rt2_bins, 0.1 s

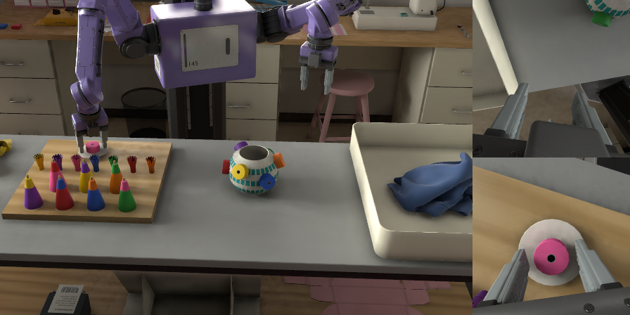R 318 -428 51, -26 -3 -96, -15 99 1, 60. L 527 208 256, 0 0 -100, -66 -75 0, 58. Base. Camera 1866 -440 940, -81 25 -53, 29 96 0

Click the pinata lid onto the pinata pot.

0 128 128 128 128 128 128 160 128 128 128 128 128 128 98 128 128 128
